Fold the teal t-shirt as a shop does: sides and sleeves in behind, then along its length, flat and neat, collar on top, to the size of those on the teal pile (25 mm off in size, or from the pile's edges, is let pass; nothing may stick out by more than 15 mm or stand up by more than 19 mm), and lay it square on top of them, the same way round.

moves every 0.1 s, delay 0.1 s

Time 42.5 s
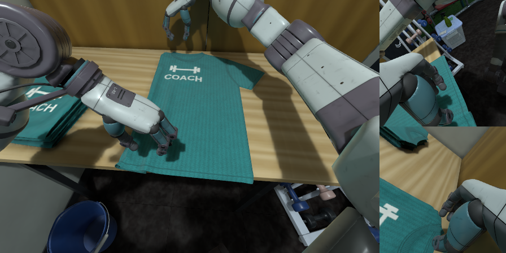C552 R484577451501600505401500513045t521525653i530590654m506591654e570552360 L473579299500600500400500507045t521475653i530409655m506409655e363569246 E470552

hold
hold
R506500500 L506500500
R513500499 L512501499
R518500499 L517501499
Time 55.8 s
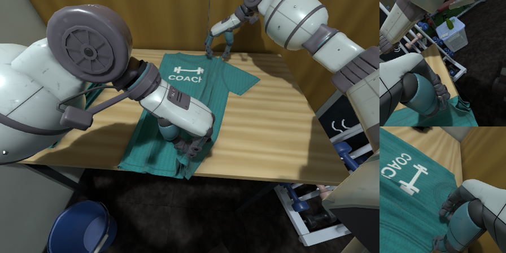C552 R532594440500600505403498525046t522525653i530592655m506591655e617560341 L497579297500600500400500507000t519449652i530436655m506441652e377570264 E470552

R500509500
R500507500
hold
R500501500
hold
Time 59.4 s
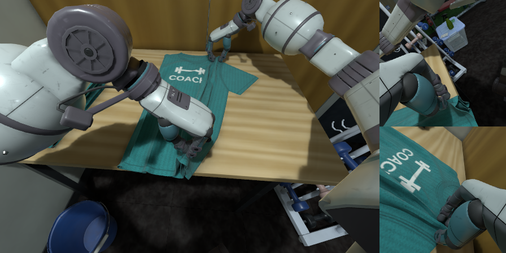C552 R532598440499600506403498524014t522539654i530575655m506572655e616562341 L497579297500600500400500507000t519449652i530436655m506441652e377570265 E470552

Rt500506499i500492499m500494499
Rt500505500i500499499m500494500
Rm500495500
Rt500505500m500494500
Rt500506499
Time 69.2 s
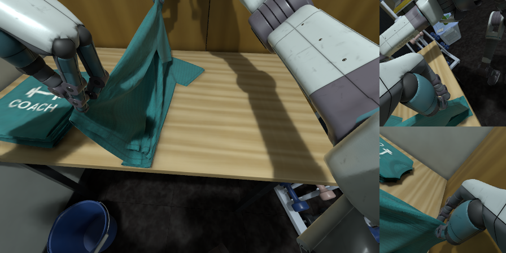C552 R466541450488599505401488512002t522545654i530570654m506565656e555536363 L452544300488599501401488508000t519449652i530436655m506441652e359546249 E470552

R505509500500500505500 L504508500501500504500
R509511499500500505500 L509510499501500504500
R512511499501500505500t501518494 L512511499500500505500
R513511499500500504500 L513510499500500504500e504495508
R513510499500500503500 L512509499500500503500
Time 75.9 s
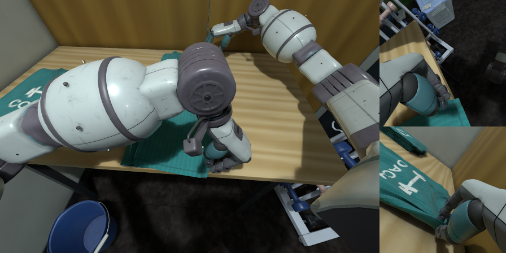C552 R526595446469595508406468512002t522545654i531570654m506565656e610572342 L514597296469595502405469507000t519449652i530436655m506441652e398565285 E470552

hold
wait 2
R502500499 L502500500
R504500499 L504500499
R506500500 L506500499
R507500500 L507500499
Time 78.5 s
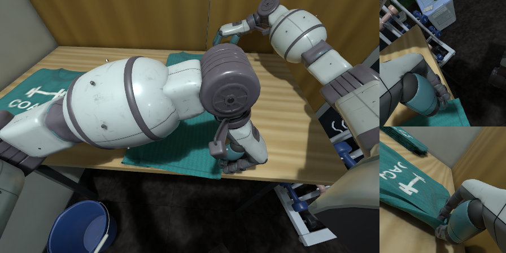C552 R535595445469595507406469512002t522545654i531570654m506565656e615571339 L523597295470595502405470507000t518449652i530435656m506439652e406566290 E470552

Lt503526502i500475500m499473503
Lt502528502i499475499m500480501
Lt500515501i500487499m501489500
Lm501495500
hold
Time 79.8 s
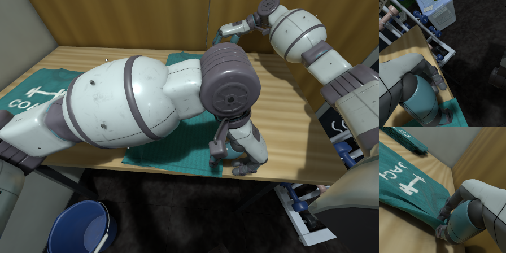C552 R535595445469595507406469512002t522545654i531570654m506565656e615571339 L523597295470595502405470507045t521474654i530409655m506409655e406566290 E470552

L501498500
L501498500
L502497500
L502497500
L502496500
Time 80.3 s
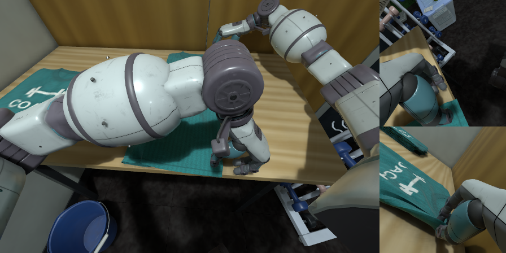C552 R535595445469595507406469512002t522545654i531570654m506565656e615571339 L524595295470595502405470507045t521474654i530409655m506409655e407565291 E470552

L502495500
L501494500
L500491500
L499488500500500499500
L496487501500500497500
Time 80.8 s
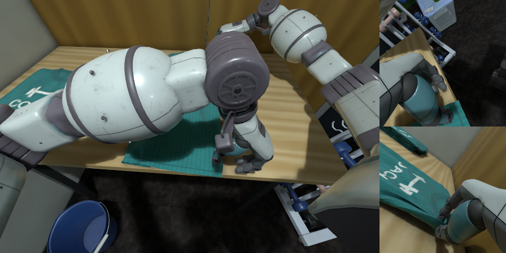C552 R535595445469595507406469512002t522545654i531570654m506565656e615571339 L524592295470595502405470507045t521474654i530409655m506409655e408563292 E470552

L493486503500499494500
L489483505500498492500
L486482506500498491500
L483483507500497492500e475504483
L481485508500496493500e476502483
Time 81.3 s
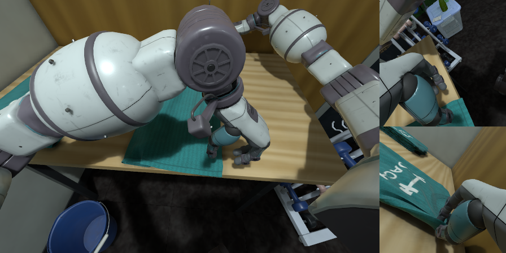C552 R535595445469595507406469512002t522545654i531570654m506565656e615571339 L519583297483599502402483504045t521474654i530409655m506409655e398565285 E470552

L477487509500495495500
L472488511500494497500
L467487512500493497500
L464487514500492497500
L460489514500492497500
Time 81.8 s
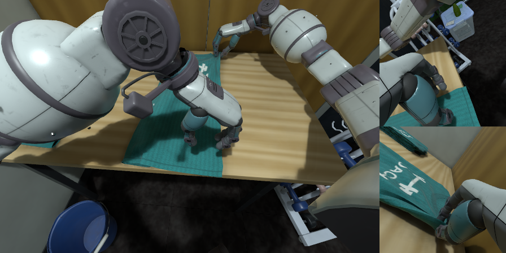C552 R535595445469595507406468512002t522545654i531570654m506565656e615571339 L505576303491600501401492493045t521474654i530409655m506409655e383565273 E470552

L458490515500492497500
L456492517500492497500
L456493517500492497500
L457495518501492497500
L459497518500492497500e479499471
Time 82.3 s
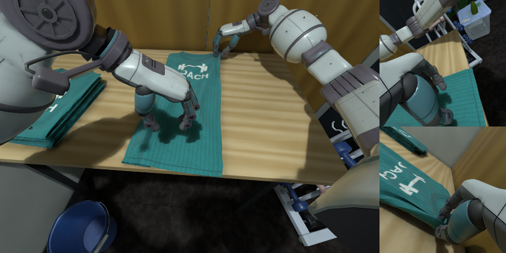C552 R535595445469595507406469512002t522545654i531570654m506565656e615571339 L481571312498600500403498478045t521474654i530409655m506409655e369567256 E470552

L461499518500492499500
L463499519500492500500
L465500519500493501500
L466500519500493501500
L467500519501493501500
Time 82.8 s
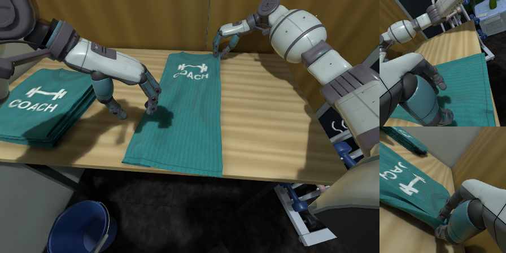C552 R535595445469595507406469512002t522545654i531570654m506565656e615571339 L461571322500600500407500464045t521474654i530409655m506409655e362566246 E470552

L469500518501493500500
L472500517500494500500
L475500516500495501500
L478500514500495501500
L480499512501495500500e496495494
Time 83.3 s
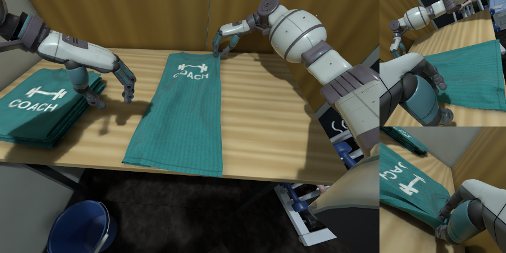C552 R535595445469595507406469512002t522545654i531570654m506565656e615571339 L446571330500600500411500454045t521474654i530409655m506409655e360565242 E470552

L483499511501496500500e496495495
L488500508
L494501504500499501500
hold
hold
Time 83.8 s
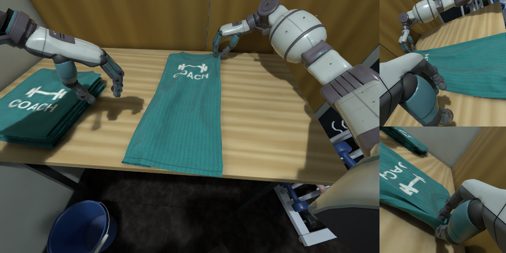C552 R535595445469595507406469512002t522545654i531570654m506565656e615571339 L438571335500600500414500449045t521474654i530409655m506409655e358564240 E470552

hold
hold
hold
Rt501512496i499495498m500497497
Rt500496499i499509500m500512499
Rt499480500i500521501m500520500
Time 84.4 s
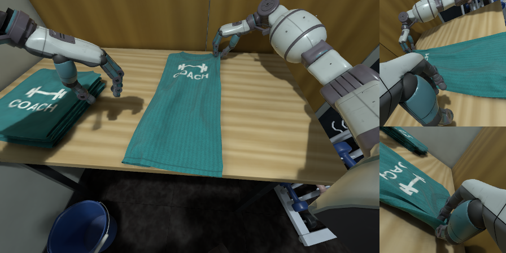C552 R535595445469595507406469512004t522546653i530572654m506569655e615571339 L438571335499600500414500449045t521474654i530409655m506409655e358564240 E470552

Rt499475500i500522500m500525500
Ri500515500m500519499
Rt500492500m500509499
Ri500501500
hold
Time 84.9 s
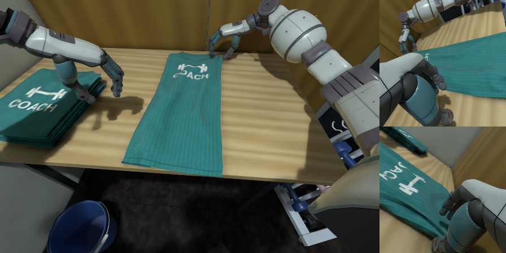C552 R535595445469595507406469512052t521521653i530594654m506594654e615571339 L438571335499600500414500449045t521474654i530409655m506409655e358564240 E470552

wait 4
R500499500
R501498499
hold
R501498500
R501498500
R502497500
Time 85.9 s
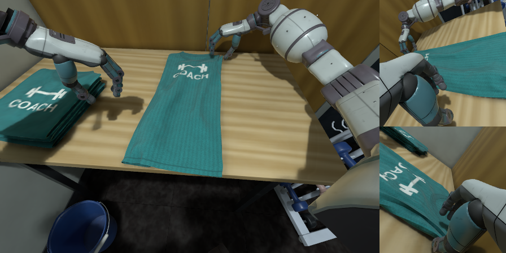C552 R536594445469595507406469512052t521521653i530594654m506594654e615571339 L438571335499600500414500449045t521474654i530409655m506409655e358564240 E470552

R503497500
R503497500
R503496500
R503495500
R503493500
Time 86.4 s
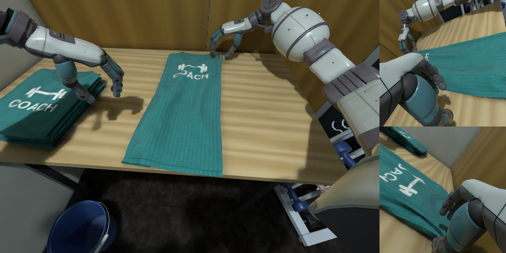C552 R537592445469595507406469512052t521521653i530594654m506594654e616570339 L438571335499600500414500449045t521474654i530409655m506409655e358564240 E470552

R503490499
R503489499500501498500
R502489498500502496500e506489500
R501488497499503495500
R502485496498504494500
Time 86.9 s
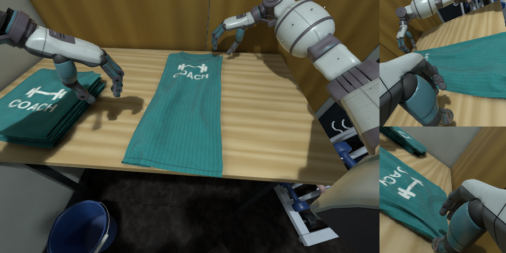C552 R539587444473596508405472514052t521521653i530594654m506594654e618566339 L438571335499600500414500449045t521474654i530409655m506409655e358564240 E470552

R502485493498505493500
R501485492499506493500
R501485489498508494500
R501485487498510495500
R500486485498511496500
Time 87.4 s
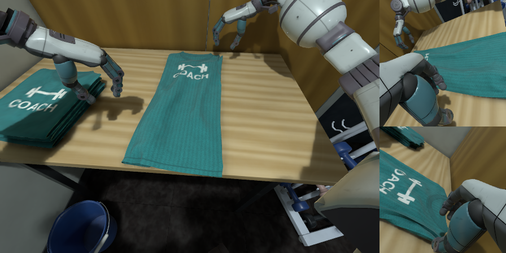C552 R540580440485599506405484525052t521521653i530594654m506594654e622561338 L438571335499600500414500449045t521474654i530409655m506409655e358564240 E470552

R500487484497512497500
R499488482497512497500
R498489480498511496500
R497491480498511496500
R496492480497511497500
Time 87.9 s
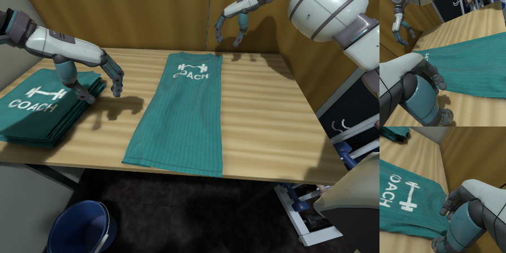C552 R540573430495600504412493548052t521521653i530594654m506594654e632554332 L438571335499600500414500449045t521474654i530409655m506409655e358564240 E470552

R497494480498509498500
R497496481498508498500
R497498483498507498500
R497499486499506498500
R498499492
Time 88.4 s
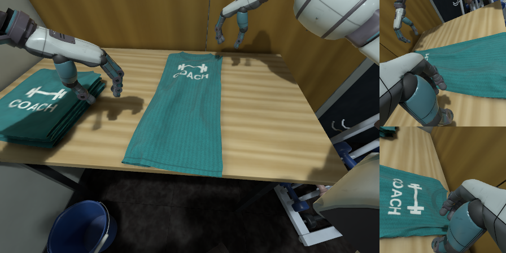C552 R538570419500600501421499562052t521521653i530594654m506594654e637550328 L438571335499600500414500449045t521474654i530409655m506409655e358564240 E470552

R499499497499501500500
R499500500499500500500
hold
R500500500
B499502499
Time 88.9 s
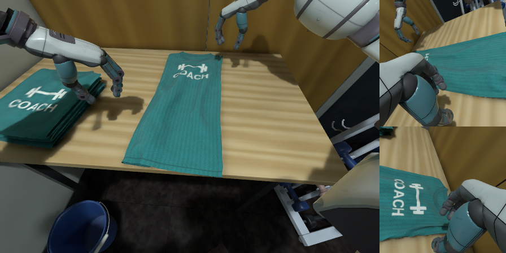C552 R538570418500600500422500563052t521521653i530594654m506594654e637550328 L438571335499600500414500449045t521474654i530409655m506409655e358564240 E470552

B498506497
B496511494
B495516490
B493521487
B491525485
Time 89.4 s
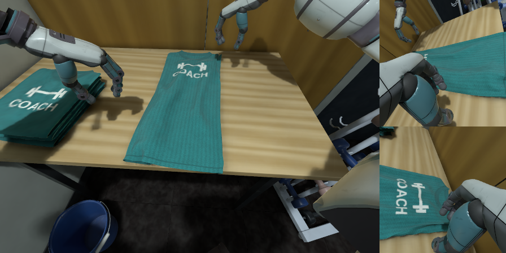C552 R538570418500600500422500563052t521521653i530594654m506594654e636550328 L438571335499600500414500449045t521474654i530409655m506409655e358564240 E470552

B490529484
B490532482
B489534480
B488535479
B488536478
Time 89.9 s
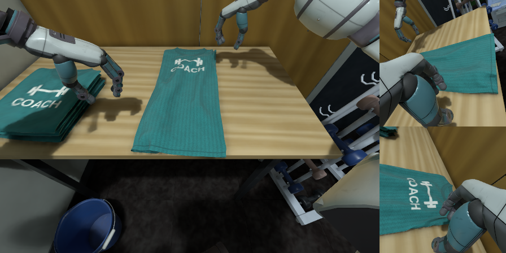C552 R538570418500600500422500563052t521521653i530594654m506594654e636550326 L438571335499600500414500449045t521474654i530409655m506409655e358564240 E470552

B488537478
B488536479
B489534480
B489532481
B490530483
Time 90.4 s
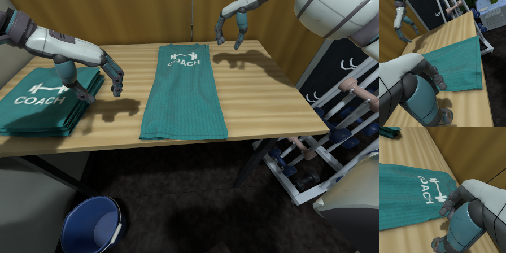C552 R538570418500600500422500563052t521521653i530594654m506594654e637550326 L438571335499600500414500449045t521474654i530409655m506409655e358564240 E470552

B491526485
B493522487
B494517489
B496512492
L501500501 B498507496
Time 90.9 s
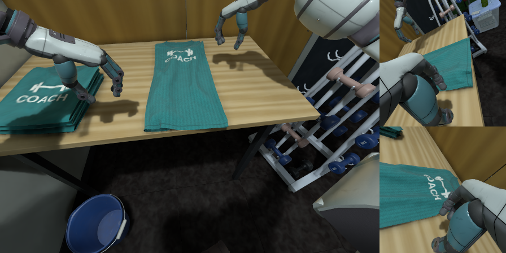C552 R538570418500600500422500563052t521521653i530594654m506594654e637550328 L438571335500600500414500449045t521474654i530409655m506409655e358564240 E470552

hold
hold
hold
hold
hold
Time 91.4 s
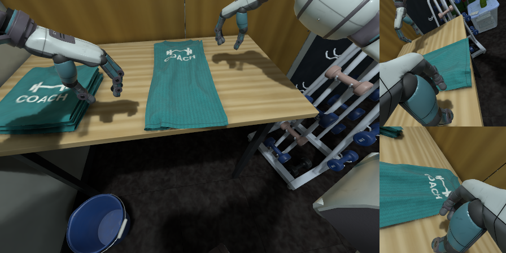C552 R538570418500600500422500563052t521521653i530594654m506594654e637550328 L438571335499600500414500449045t521474654i530409655m506409655e358564240 E470552

hold
hold
hold
E505499
E525493
E555484
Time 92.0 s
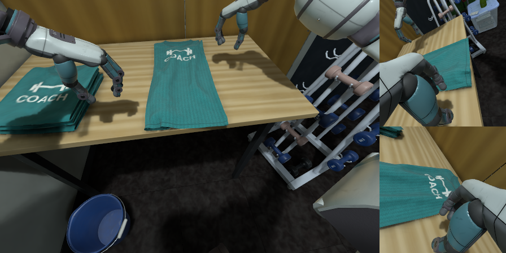C552 R540570417500600500423500564052t521521653i530594654m506594654e638550327 L439571336499600500413500450045t521474654i530409655m506409655e358564242 E471552

E582476
E593473
E581476
E552485
hold
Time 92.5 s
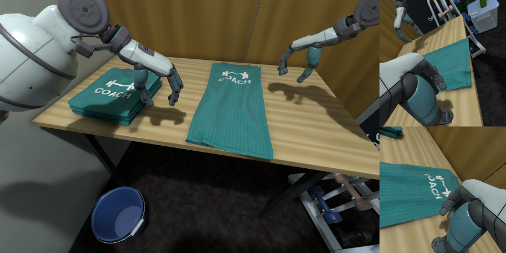C545 R609572384500600500455500589052t521521653i530594654m506594654e663552263 L485573349500600501401500488045t521474654i530409655m506409655e373566295 E494545

hold
hold
hold
hold
hold
R496500501500501500500t500499500i500501500m500502500 L504500505500498500500t500502500i500499500m500499500
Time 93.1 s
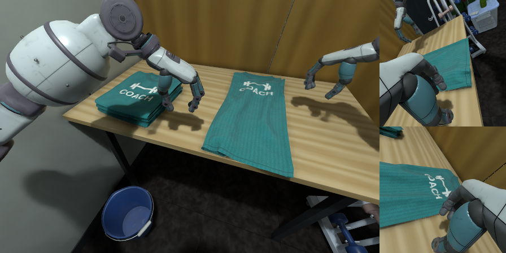C544 R618572378500600500460500591052t521521653i530594654m506594654e665552253 L491573350500600501400500494045t521474654i530409655m506409655e377566301 E497544

R491500502500503500500 L509500510500496500500t500505500i500496500m500495500
R488501504500505500500m500501500 L513500514500494500500
R486501504500505500500 L514500517500492500500
R484500504500506500500 L517500519500492500500
R483500504500507500500 L519500521500491500500
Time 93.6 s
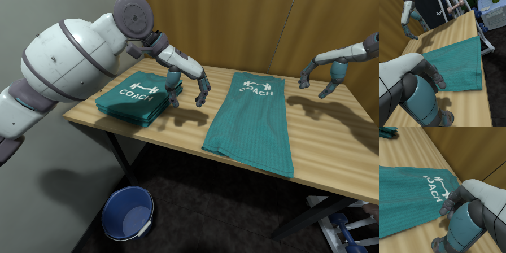C544 R611573380500600500468500595054t521521653i530595654m506596654e663554257 L498573358499600500402499482054t521479654i530405655m506404655e383565306 E497544

R482502505500507500500 L521500523501490499500
R481503505501507500500 L523501524501489499500
R481503505501508500500 L525501524501488500500
R482503505500509500500 L527501525501487500500
R482503505500509500500 L528501526501487499500e524493513
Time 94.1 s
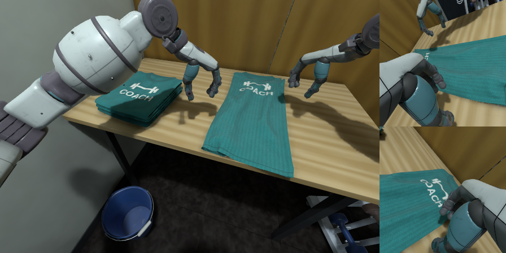C544 R601574382500600500482500598054t521521653i530595654m506596654e660558263 L511574371499600500408499461054t521479654i530405655m506404655e395563314 E497544

R483504505500509500500 L529502526501487499500
R484505505500509500500 L530502526501487500500
R486506504500509500500 L531502526501486500500
R488506504501509500500 L532501525501486499500
R490507504501509499500 L532503524501486499500
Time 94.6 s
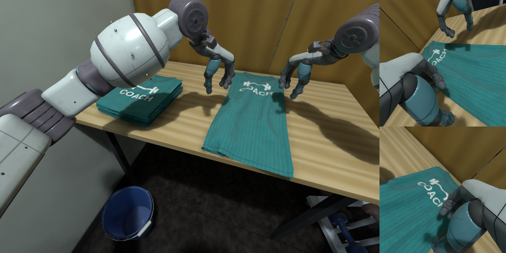C544 R593577385499600500500500600054t521521653i530595654m506596654e656562270 L527575385500600499420499440054t521479654i530405655m506404655e412560321 E497544

R491508504500510499500 L534504525501487500500
R493508504500510500500 L536504525501489500500e538491511
R496508503500509500500e496502506 L538506524501490500500e539491509
R498508503500508500500 L536508523501490500500e539494507
R499509502 L530510519501490500500e533497504
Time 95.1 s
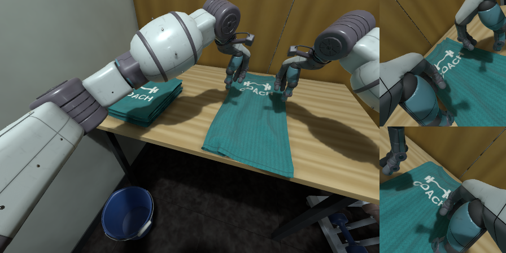C544 R590581387500600500517500598054t521521653i530595654m506596654e652564275 L546578398500600499435499424054t521479654i530405655m506404655e433556326 E497544

R499513502 L522512515502491499500
R500515502 L513514510502494499500
R500517501500501500500 L506518506501496500500
R501516501 L502521504
R501516501 L501522502
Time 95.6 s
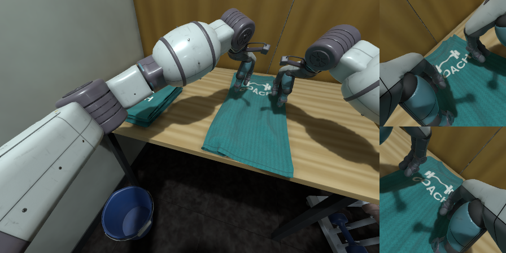C544 R590589388500600500519500598054t521521653i530595654m506596654e652567274 L553586403500600500443500418054t521479654i530405655m506404655e441559326 E497544

R501514501 L500522501
R501511501 L500519501
R500506500 L500511500
hold
hold
